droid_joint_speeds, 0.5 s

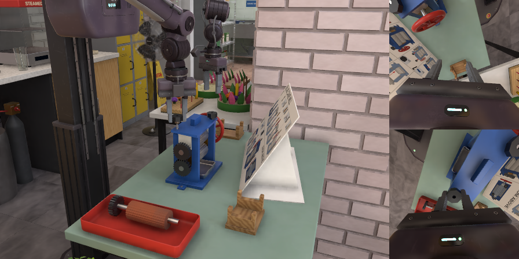R joints 91 23 -116 108 -65 -7 -135, 386 -67 219, 0 0 -100, 78 62 0, 32. L joints 101 59 -125 124 -65 -10 -145, 358 244 242, 0 0 -100, -90 43 0, 60. Torso joints 926. Base. Camera 908 -932 552, -44 83 -35, 88 47 0

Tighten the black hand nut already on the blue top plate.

[-0.03, -0.01, -0.02, -0.03, 0.03, -0.02, -0.02, 1.00, 0.00, 0.00, 0.00, 0.00, 0.00, 0.00, 0.00, 0.46, 0.000, 0.000, 0.000, 0.000]
